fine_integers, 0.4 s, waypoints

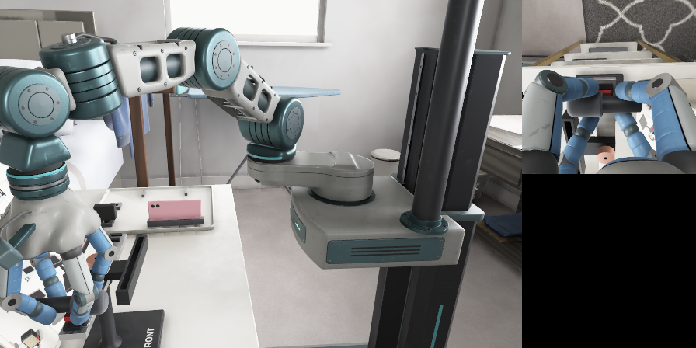R 535 374 198, -1 -2 -100, 72 -69 0, 36, tips 0 -30 157, 24 0 156, 0 25 156, -32 0 156. Base. Camera 324 803 533, -9 -93 -35, -100 9 2
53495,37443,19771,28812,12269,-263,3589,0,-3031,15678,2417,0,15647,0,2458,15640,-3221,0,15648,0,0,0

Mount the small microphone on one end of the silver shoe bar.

54250,37545,19765,28807,12289,-236,2090,0,-2131,15278,919,300,14947,100,758,14940,-1510,300,14974,4,2,1
